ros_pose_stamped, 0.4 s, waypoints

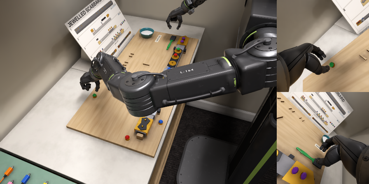R 432 -386 125, 0 0 -100, 100 1 0, 28, tips 12 19 104, 20 59 105, 6 60 105, -9 34 55, -18 33 50. L 650 146 69, 0 1 -100, -100 -1 0, 28, tips 13 -20 104, 20 -60 105, 5 -60 106, -8 -34 56, -18 -33 50. Base. Camera 190 703 744, 28 -64 -71, -93 -37 -3
right_pose: {position: {x: 0.4318, y: -0.3856, z: 0.1250}, orientation: {x: 0.705, y: 0.709, z: -0.002, w: 0.001}}
right_gripper: {position: 0.0282}
right_thumb: {thumb_x: 0.0125, thumb_y: 0.0189, thumb_z: 0.1043}
right_index: {index_x: 0.0198, index_y: 0.0592, index_z: 0.1050}
right_middle: {middle_x: 0.0057, middle_y: 0.0603, middle_z: 0.1053}
right_ring: {ring_x: -0.0086, ring_y: 0.0335, ring_z: 0.0555}
right_little: {little_x: -0.0180, little_y: 0.0329, little_z: 0.0499}
left_pose: {position: {x: 0.6496, y: 0.1458, z: 0.0692}, orientation: {x: -0.709, y: 0.705, z: 0.002, w: 0.001}}
left_gripper: {position: 0.0276}
left_thumb: {thumb_x: 0.0128, thumb_y: -0.0197, thumb_z: 0.1040}
left_index: {index_x: 0.0196, index_y: -0.0599, index_z: 0.1055}
left_middle: {middle_x: 0.0050, middle_y: -0.0599, middle_z: 0.1057}
left_ring: {ring_x: -0.0080, ring_y: -0.0339, ring_z: 0.0558}
left_little: {little_x: -0.0177, little_y: -0.0329, little_z: 0.0502}
base: {forward: 0.0000, left: 0.0000, turn_left: 0.000}

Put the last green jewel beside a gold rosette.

right_pose: {position: {x: 0.4314, y: -0.3855, z: 0.1251}, orientation: {x: 0.705, y: 0.709, z: -0.002, w: 0.001}}
right_gripper: {position: 0.0285}
right_thumb: {thumb_x: 0.0124, thumb_y: 0.0192, thumb_z: 0.1043}
right_middle: {middle_x: 0.0057, middle_y: 0.0609, middle_z: 0.1052}
right_ring: {ring_x: -0.0086, ring_y: 0.0334, ring_z: 0.0555}
right_little: {little_x: -0.0175, little_y: 0.0332, little_z: 0.0490}
left_pose: {position: {x: 0.6491, y: 0.1441, z: 0.0339}, orientation: {x: -0.709, y: 0.705, z: -0.003, w: 0.001}}
left_gripper: {position: 0.0277}
left_thumb: {thumb_x: 0.0129, thumb_y: -0.0194, thumb_z: 0.1041}
left_index: {index_x: 0.0196, index_y: -0.0598, index_z: 0.1048}
left_middle: {middle_x: 0.0050, middle_y: -0.0598, middle_z: 0.1057}
left_ring: {ring_x: -0.0080, ring_y: -0.0339, ring_z: 0.0559}
left_little: {little_x: -0.0175, little_y: -0.0322, little_z: 0.0497}
base: {forward: 0.0000, left: 0.0001, turn_left: 0.000}
